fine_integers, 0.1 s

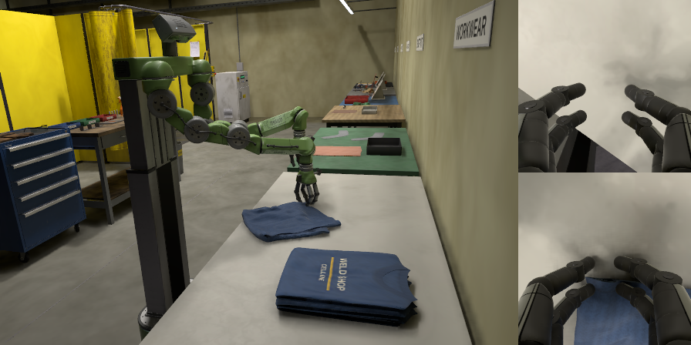R 601 75 818, 0 -1 -100, 80 -60 1, 21, tips 18 -18 147, 18 19 147, -18 21 146, -18 -20 147. L 528 330 919, 0 0 -100, 67 -74 0, 44, tips 18 30 146, 18 -30 147, -18 -30 147, -18 30 146. Base. Camera 871 -1580 1448, -27 92 -28, 96 27 -5
60132,7528,81761,28049,13964,7,2060,1843,-1793,14705,1842,1867,14690,-1842,2118,14644,-1842,-2010,14677,52791,32996,91860,29320,11254,-42,4400,1832,3013,14646,1842,-2987,14689,-1842,-2984,14653,-1842,2987,14639,0,0,0

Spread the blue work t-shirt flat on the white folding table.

60013,7536,81461,28099,13983,-29,1037,1843,-1195,14704,1842,1263,14689,-1842,1619,14695,-1842,-1510,14677,52829,33014,91832,29319,11253,-50,4408,1832,3033,14649,1842,-3022,14696,-1842,-2957,14713,-1842,3012,14669,4,-25,0
